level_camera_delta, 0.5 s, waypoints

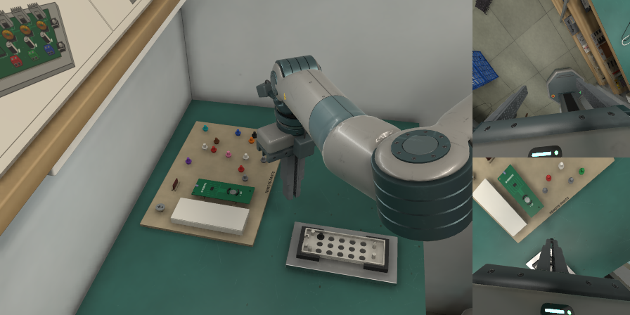R 77 711 719, 0 100 1, 90 0 45, 5. L 592 461 160, 0 100 0, -76 0 65, 128. Base. Camera 785, -3 65 76, 100 5 0

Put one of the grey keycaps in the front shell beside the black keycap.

R549508405500500499495 L501500500500500500500 B500500500
